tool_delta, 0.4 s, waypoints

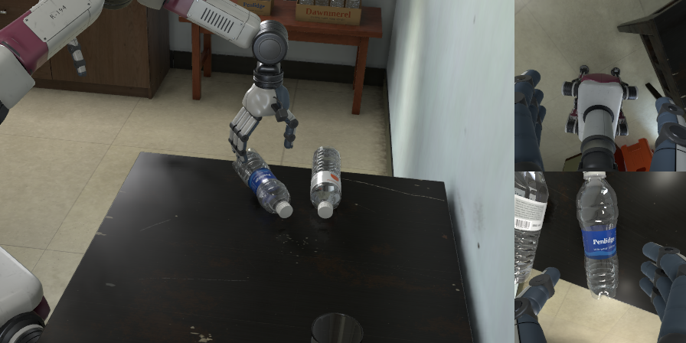R 42 737 1292, -1 100 0, -92 -1 -40, 95, tips 0 -57 145, 23 56 147, 0 56 147, -23 56 147. L -417 632 1472, 0 100 0, 73 0 -69, 126, tips 0 76 145, 23 -74 147, 0 -74 147, -23 -74 147. Camera 860, 2 53 85, 100 -4 0

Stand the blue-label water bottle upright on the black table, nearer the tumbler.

R500503583501500501501t500500501i500500500m500500500r500500500 L500500500
